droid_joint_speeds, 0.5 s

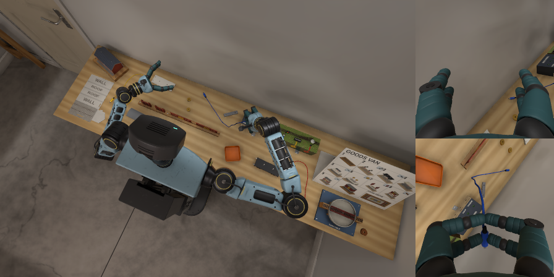R joints 101 92 -86 136 98 -72 3, 401 -251 291, 37 32 -88, 64 59 48, 0, tips 19 -6 108, 19 6 108, -19 10 108, -19 -11 108. L joints -25 26 25 140 84 -44 31, 447 223 303, 80 -59 -7, -58 -74 -35, 112, tips 19 66 131, 19 -66 131, -19 -66 131, -19 66 131. Torso joints 790. Base. Camera -10 -197 1294, 23 9 -97, 38 -92 1

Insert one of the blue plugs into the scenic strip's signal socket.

[-0.17, 0.36, -0.49, -0.11, -0.47, 0.38, -1.03, 1.00, 0.000, 0.000, 0.000, 0.000, 0.000, 0.000, 0.000, 0.000, 0.000, 0.000, 0.000, 0.000, 0.00, 0.00, 0.00, 0.00, 0.00, 0.00, 0.00, 0.00, 0.000, 0.000, 0.000, 0.000, 0.000, 0.000, 0.000, 0.000, 0.000, 0.000, 0.000, 0.000, 0.000, 0.000, 0.000, 0.000]
